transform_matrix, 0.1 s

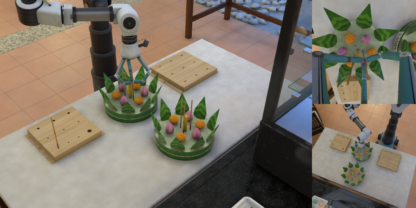R 573 -241 113, 8 -5 -100, 87 -49 10, 10, tips 0 -11 167, 11 6 167, -9 6 167. Base. Camera 1622 -1030 1056, -59 52 -62, 66 75 -1
matrix: 0.490 0.868 0.081 0.573 0.872 -0.487 -0.052 -0.241 -0.006 0.096 -0.995 0.113; gripper: 0.010; thumb: 0.000 -0.011 0.167; index: 0.011 0.006 0.167; middle: -0.009 0.006 0.167
base: 0.000 0.000 0.000

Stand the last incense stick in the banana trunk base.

gripper: 0.020; thumb: 0.000 -0.016 0.168; index: 0.014 0.008 0.168; middle: -0.014 0.008 0.168
